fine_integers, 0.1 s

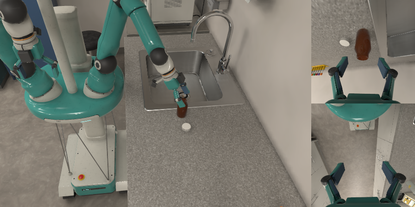R 371 14 1231, 0 0 -100, 0 100 0, 96. L 307 549 1015, 22 48 -85, -91 41 0, 80. Camera 1047 334 1741, -70 8 -71, 11 99 1
37117,1398,123074,-3,-31407,-3,9598,30670,54855,101452,-14401,22152,4117,7981

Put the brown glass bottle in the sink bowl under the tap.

37112,1398,123075,-4,-31410,-4,9600,30702,54856,100634,-14388,22136,4119,7580
